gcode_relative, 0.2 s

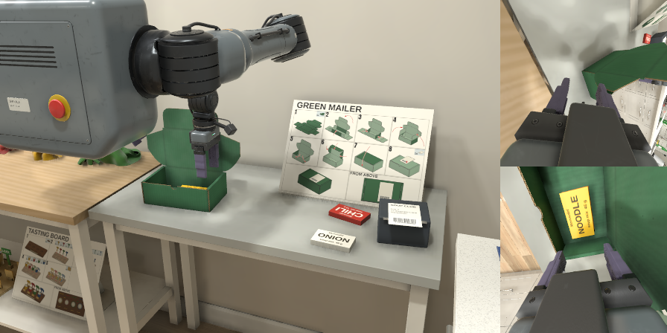R 434 -56 112, 1 0 -100, 100 4 1, 74. L 520 241 150, 3 -64 -76, -43 -70 57, 52. Base. Camera -689 -658 616, 86 36 -37, 37 -93 -3

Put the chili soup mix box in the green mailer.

T1 G91 G1 X1.6 Y-46.6 Z1.3 A0.0 B0.0 C-0.9 S74.2
